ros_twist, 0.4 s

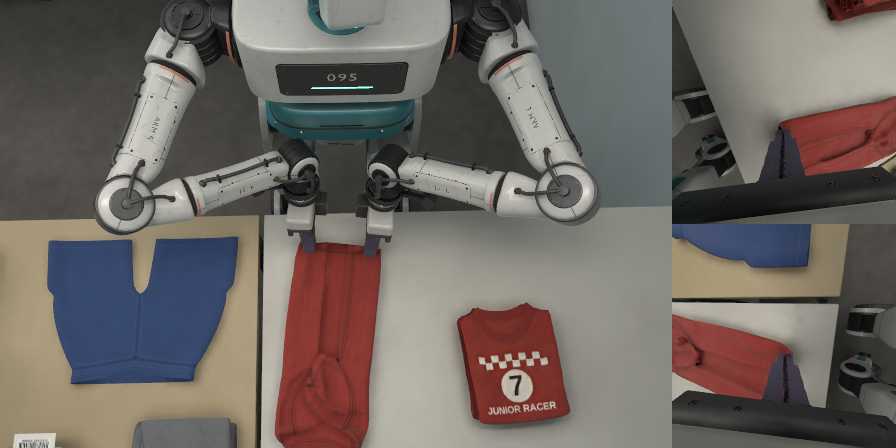R 317 -70 25, 34 4 -94, -94 10 -33, 4. L 328 57 24, 33 -10 -94, 94 -8 34, 3. Base. Camera 648 -10 1246, -29 0 -96, 1 100 -1

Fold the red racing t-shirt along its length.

right_twist: {linear: {x: -0.043, y: 0.004, z: 0.083}, angular: {x: 0.03, y: 0.23, z: 0.02}}
right_gripper: {position: 0.000}
left_twist: {linear: {x: -0.042, y: 0.004, z: 0.082}, angular: {x: 0.02, y: 0.24, z: -0.02}}
left_gripper: {position: 0.006}
cmd_vel: {linear: {x: 0.000, y: 0.000}, angular: {z: 0.000}}
